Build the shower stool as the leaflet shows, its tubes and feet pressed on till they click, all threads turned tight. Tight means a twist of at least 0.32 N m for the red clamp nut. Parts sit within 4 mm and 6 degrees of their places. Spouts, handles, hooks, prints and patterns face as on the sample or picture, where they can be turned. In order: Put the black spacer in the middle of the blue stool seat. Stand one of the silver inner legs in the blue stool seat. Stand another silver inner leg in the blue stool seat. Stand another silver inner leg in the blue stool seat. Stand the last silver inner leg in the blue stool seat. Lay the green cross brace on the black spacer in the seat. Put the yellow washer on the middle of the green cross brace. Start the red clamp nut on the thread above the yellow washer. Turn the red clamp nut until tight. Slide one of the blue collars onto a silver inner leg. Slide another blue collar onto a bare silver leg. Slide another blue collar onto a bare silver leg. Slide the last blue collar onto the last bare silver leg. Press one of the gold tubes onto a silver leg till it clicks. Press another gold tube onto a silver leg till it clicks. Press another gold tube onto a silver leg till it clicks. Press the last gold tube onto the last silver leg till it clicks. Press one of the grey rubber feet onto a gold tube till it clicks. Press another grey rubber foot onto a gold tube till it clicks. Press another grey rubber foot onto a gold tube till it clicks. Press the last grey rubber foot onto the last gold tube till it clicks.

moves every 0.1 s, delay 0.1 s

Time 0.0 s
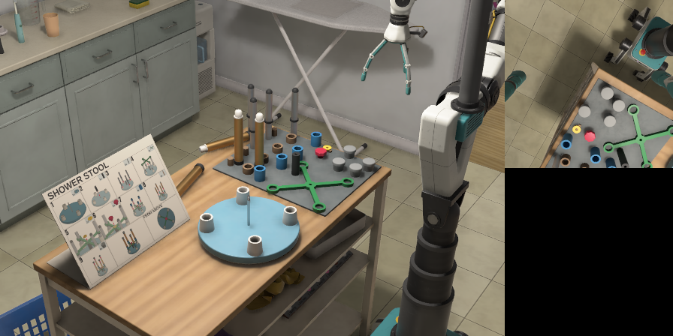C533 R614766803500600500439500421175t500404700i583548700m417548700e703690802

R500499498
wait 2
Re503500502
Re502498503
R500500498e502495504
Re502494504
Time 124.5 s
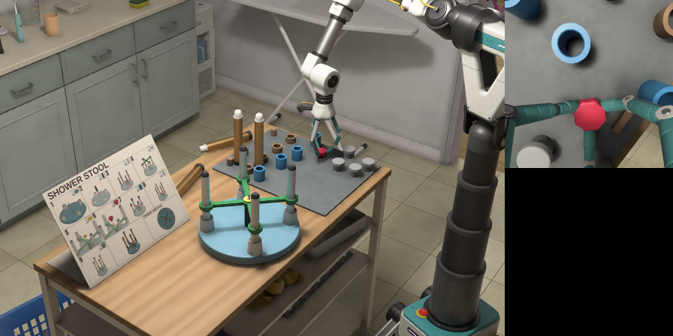C533 R559840809500600500559500581033t500479697i520512698m479512698e593691843

hold
R501497499
R501489499
R500478497
R496466490500499500500
R492461482500497500500e513487506
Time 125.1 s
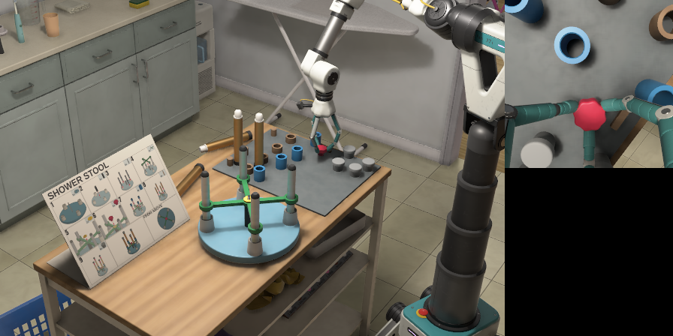C533 R557832807500600500558500581033t500479697i520512698m479512698e595688844

R489466476500491500500
R486475472500484500500
R482482466500479500500
R477485459500477500500
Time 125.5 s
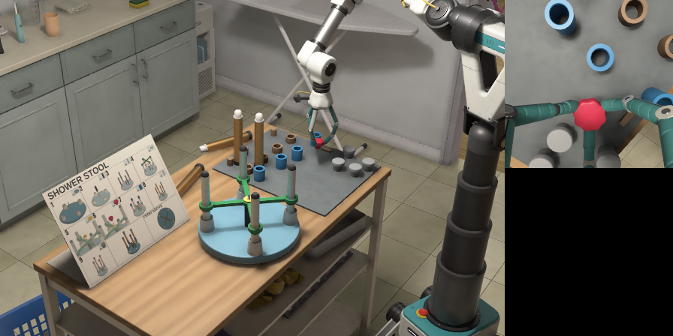C533 R553825799500600500545500589033t500479697i520512698m479512698e596688845

R475486454500476500500
R473486453500476500500
R474486452500476500500
R474485452500477500500
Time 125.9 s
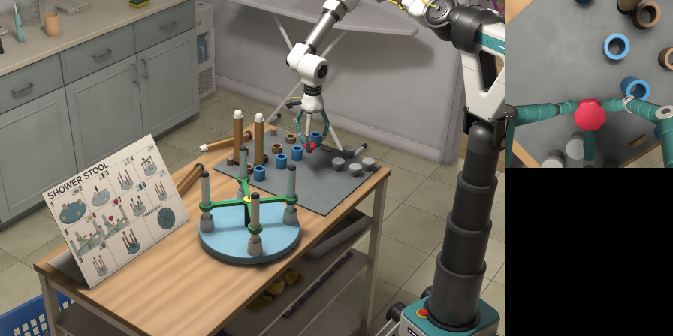C533 R543820782500600500515500599033t500479697i520512698m479512698e589695841

R474485452500477500500
R474485453500477500500t500535486i452473474m549471473
R474485453500477500500
R474485453500477501500
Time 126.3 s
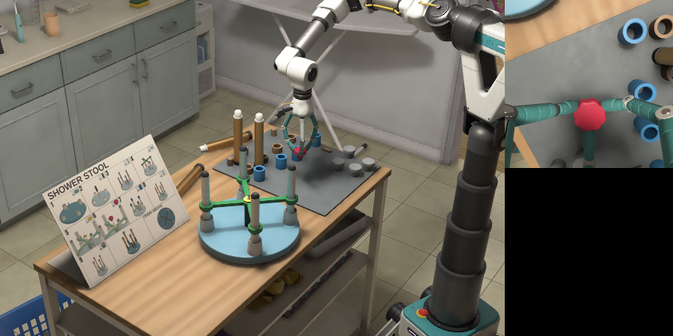C533 R534816768500600500491500600033t500479697i519512698m479512698e580705834

R474485452500477501500
R474485452500476501500e473518470
R474485453500476500500e472517466
R473485453500476500500
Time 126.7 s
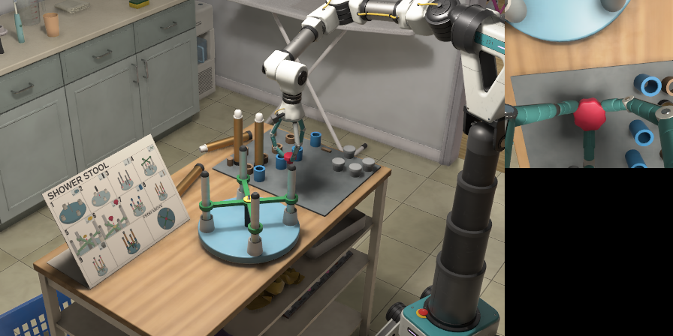C533 R524810749500600500460500592033t500479697i519512698m479512698e571712823

R474485453500477501500
R474485453500477501500
R474484453500477501500
R474485453500477501500t500534487i453474474m548472473
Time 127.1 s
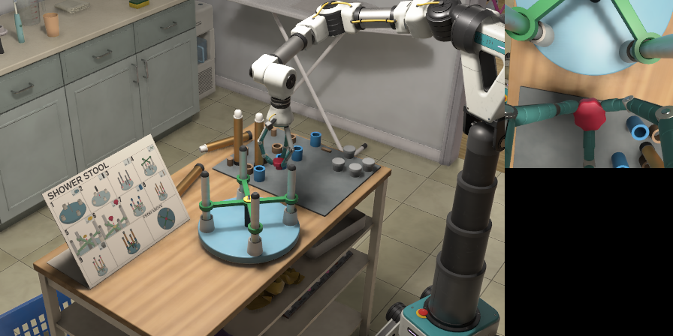C533 R514806733500600500437500577033t500479697i519512698m479512698e562717810

R474485453500477501500
R474485453500476501500
R475485453500476501500
R475485453500476501500
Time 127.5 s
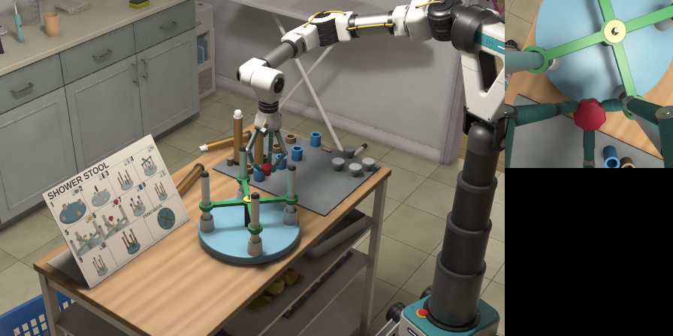C533 R506802719500600500420500559033t500479697i519512698m479512698e555719794

R475485453500477501500
R475485455500477501500
R479491461500480501500
R484498470500484501500
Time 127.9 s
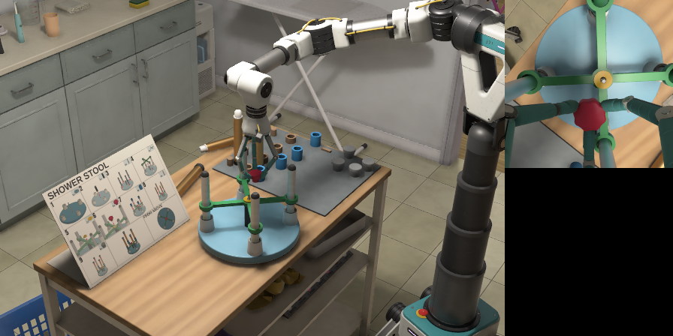C533 R496798702500600500406500534033t500479697i519512698m479512698e550718777

R490507480500490501500
R495513489
R498512495500498500500
hold
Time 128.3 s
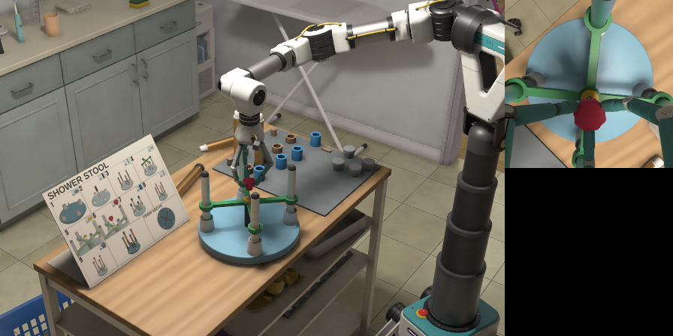C533 R494801699500600500404500527033t500479697i519512698m479512698e549720769

R502501499i453473474m549472473
hold
hold
hold
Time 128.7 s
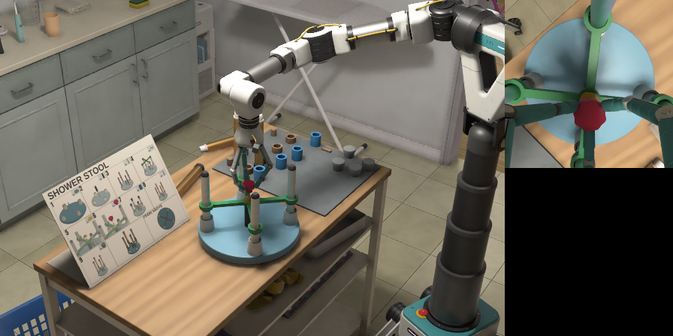C533 R494802698500600500404500527033t500479697i519512698m479512698e549720769

hold
hold
R502498501
hold
Rt500533488m549473473
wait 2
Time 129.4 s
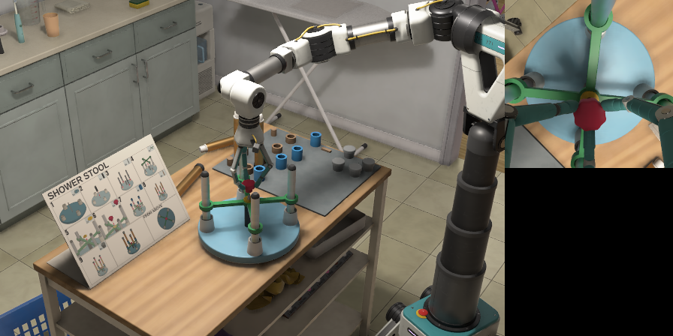C533 R494802699500600500404500527033t500479697i520512698m480513698e549720769

R502503499
R502507499
R502510499
R501509499
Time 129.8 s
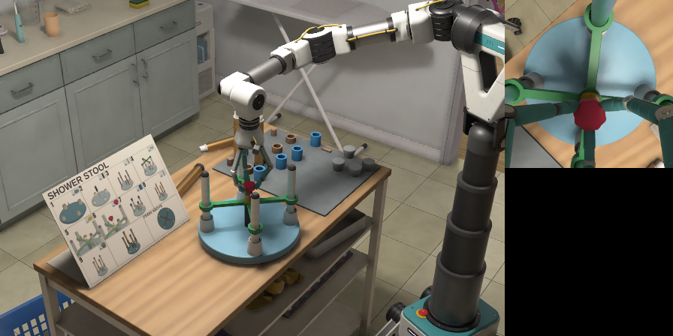C533 R494805698500600500404500527033t500479697i520512698m480513698e549721769

R501508500
R502507500
R502504500
hold
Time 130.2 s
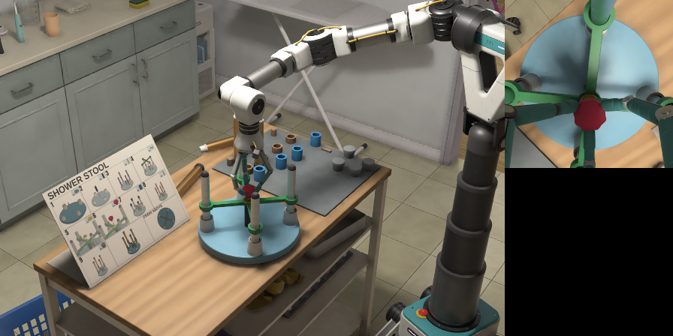C533 R494807698500600500404500527033t500479698i520511698m480512698e550722768

Ri452475474m548473473
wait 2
R502500500t500532489m547473474
R501501500
hold
Ri453476475
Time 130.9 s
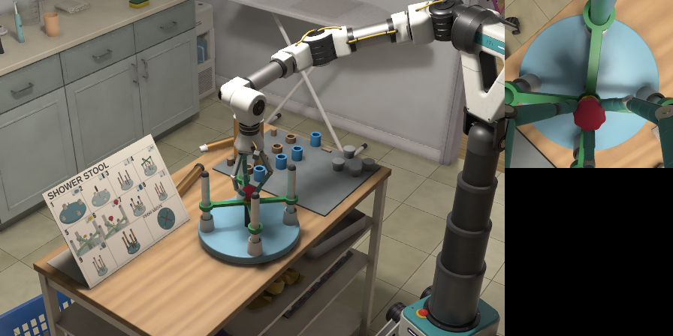C533 R494807698500600500404500527033t500478698i520511698m480512698e550722768

R502501500
hold
hold
R502501501501508500500
R502501501500518500500
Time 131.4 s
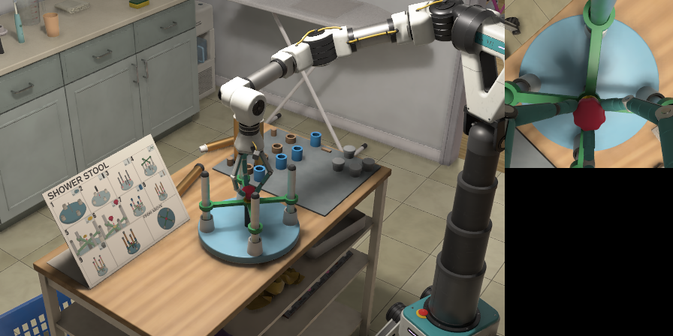C533 R494807698500600500404500529033t500478698i520511698m480512698e550722768

R502500500500535500500i453477476m546474475
R502500501500550500500
R502501501500561500500
R502501501500566500500
